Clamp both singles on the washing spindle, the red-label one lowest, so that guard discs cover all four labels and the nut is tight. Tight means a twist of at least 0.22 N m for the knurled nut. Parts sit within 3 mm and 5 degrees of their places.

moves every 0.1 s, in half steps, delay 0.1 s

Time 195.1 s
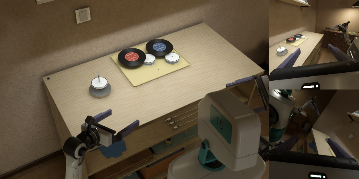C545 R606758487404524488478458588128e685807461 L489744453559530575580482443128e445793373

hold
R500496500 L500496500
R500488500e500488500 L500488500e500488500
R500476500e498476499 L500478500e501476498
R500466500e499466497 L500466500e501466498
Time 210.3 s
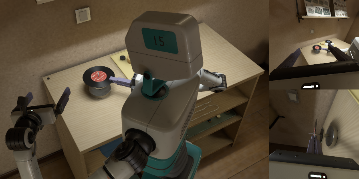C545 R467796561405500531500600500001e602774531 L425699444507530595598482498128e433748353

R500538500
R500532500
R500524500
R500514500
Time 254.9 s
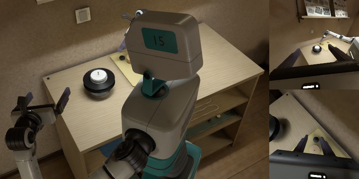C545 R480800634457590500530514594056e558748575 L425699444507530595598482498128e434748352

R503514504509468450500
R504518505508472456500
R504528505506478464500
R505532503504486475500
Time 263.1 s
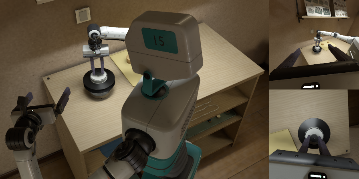C545 R451788567500600501400500501035e525736574 L425699444507530595598482498128e434748352

R499502497499608502500
R498502499499606502500
R498502499497606501500
R496502498499606502500
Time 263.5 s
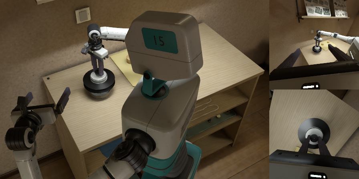C545 R452788567500600501433500574035e525737574 L425699444507530595598482498128e434748352

R496502500499606502500
R497502501499608502500
R497502501499608502500
R496502503499608502500
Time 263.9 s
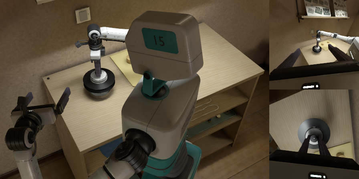C545 R452789567501600500519500598035e524739573 L425699444507530595598482498128e434748352

R496502503499608502500e504496502
R496502503499608502500
R498502504499606502500e504496502
R498502504501606503500
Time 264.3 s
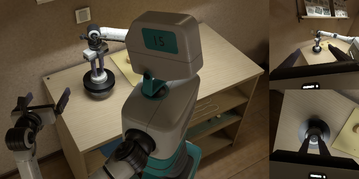C545 R452789566501600500579499561035e524739574 L425699444507530595598482498128e434748352

R498502504501608503500
R500502504499608502500
R500502504499608502500e505496503
R500502504501608503500
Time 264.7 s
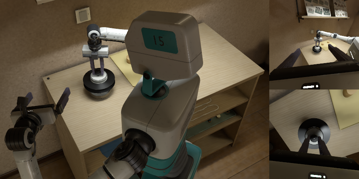C545 R451789566500600500599500484035e524739573 L425699444507530595598482498128e434748352

R502502505502608501500e505494503
R503502504500600500515
R503502504500562500508
hold
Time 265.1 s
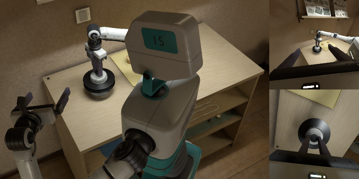C545 R451789566500600500557500418035e524738574 L424699444507530595598482498128e434747352

hold
hold
hold
R500500500500492500500
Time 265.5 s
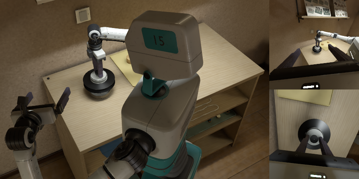C545 R452789567500600500549500413043e524739574 L425699444507530595598482498128e434747352

R500500500502452501500
R500500500502410501500
R500498500500392500500
R499500502500388500500
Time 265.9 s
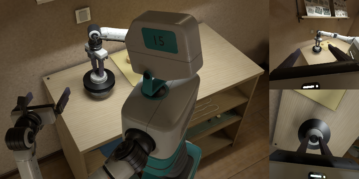C545 R451789567500600500577501436043e525738574 L425699444507530595598482498128e434747352

R499500502500386500500
R500500500502386501500
R501500498502388501500
R500500500500388500500
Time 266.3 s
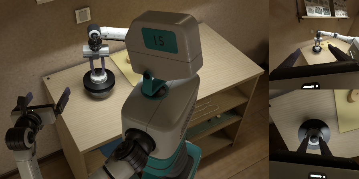C545 R451789567500600500599500517043e525737574 L425699444507530595598482498128e434747352

R500500500500388500500
R500500500502388501500
R500500500502388501500
R500500500500388500500
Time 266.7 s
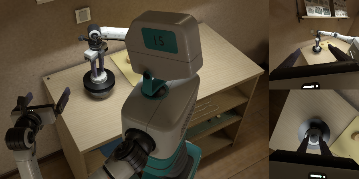C545 R452789567500600500551500586043e525736575 L425699444507530595598482498128e434747352

R500500500500386500500
R500500500500386500500
R500500500502388501500
R500500500502388501500
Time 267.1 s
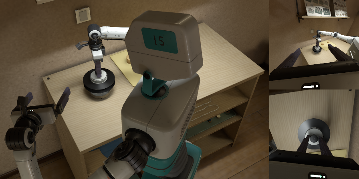C545 R452789567500600500467500594043e525735575 L425699444507530595598482498128e434747352

R500500500501388498500
R500500500501388498500
R500500500500388500500
R500500500500388500500
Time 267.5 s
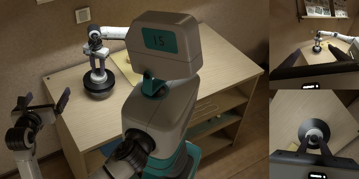C545 R452789567500600500407500536043e525734575 L425699444507530595598482498128e434747352

R500500500502388501500
R498500499502396501481
R500500500500438500500
hold
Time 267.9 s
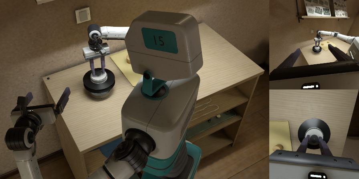C545 R451789567499600500411499455043e526733575 L425699444507530595598482498128e434747352

hold
hold
hold
hold
R502500501500528500500
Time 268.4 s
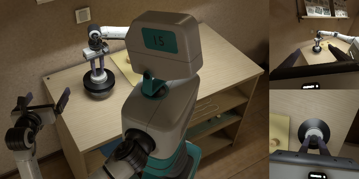C545 R451789567499600500415499448035e526733575 L425699444507530595598482498128e434747352

R502500501500558500500
R502500501498582499500
R502500501498598499500
R502500501498606499500
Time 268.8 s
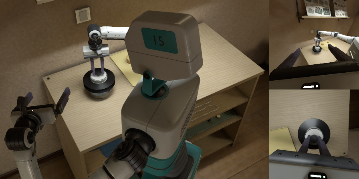C545 R451789567499600500400499493035e526734575 L425699444507530595598482498128e434747352

R502500501498608499500
R502500501498608499500e500500500
R502500501500606500500
R502500501498606499500
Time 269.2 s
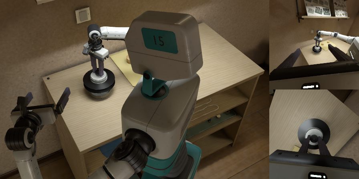C545 R451789567499600500427499568035e525734575 L425699444507530595598482498128e434747352

R502500501498608499500
R502500501498608499500
R502500501498608499500
R502500501497608501500
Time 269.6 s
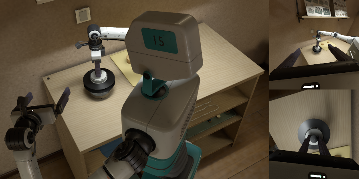C545 R451789567500600501500499600035e525735575 L425699444507530595598482498128e434747352

R502500501497606501500
R502500501497606501500
R500500500497608501500
R502500501497608501500
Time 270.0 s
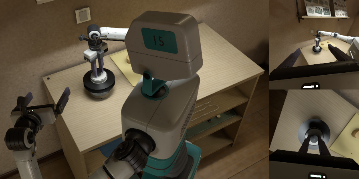C545 R451789567500600501580500561035e525737574 L425699444507530595598482498128e434747352

R502500501497606501500e502500501
R502500501499606502500
R502500501499606502500
R502500501499606502500
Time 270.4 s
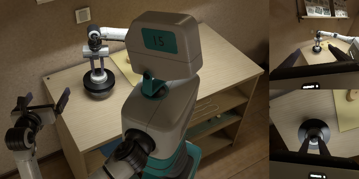C545 R451789567500600500600500493035e524737574 L424699444507530595598482498128e434748352

R502500501499606502500
R501500503499608502500
R502500501499600502514
R502500501500560500508
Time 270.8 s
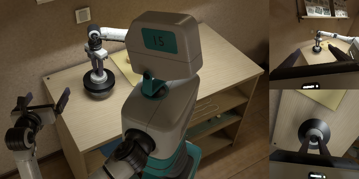C545 R451789567500600500564500423035e524739574 L425699444507530595598482498128e434748352

R502500501500520500500
hold
hold
hold
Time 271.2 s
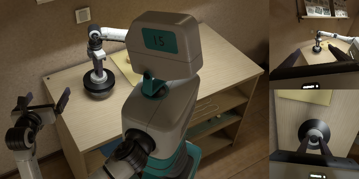C545 R452789567500600500549500413043e525739574 L425699444507530595598482498128e434748352

R498500499500492500500
R500500500500452500500
R500500500500408500500
R499500502502390501500
